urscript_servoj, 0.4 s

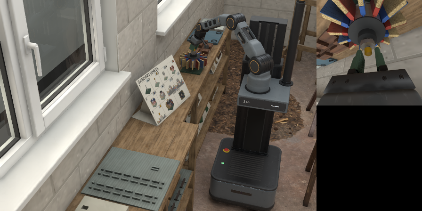R joints 128 45 75 9 38 -21, -310 -505 176, -15 -35 -92, 92 -40 1, 29. Torso joints 489. Base. Camera 2450 107 1437, -81 -26 -53, -30 95 0
servoj([2.2338, 0.7912, 1.3083, 0.1649, 0.6681, -0.3620])
rq_move(176)
set_torso([0.489])
set_base([0.000, 0.000, 0.0000])

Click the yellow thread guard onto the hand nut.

servoj([2.2342, 0.7764, 1.3018, 0.1632, 0.6895, -0.3586])
rq_move(163)
set_base([0.000, 0.000, 0.0003])
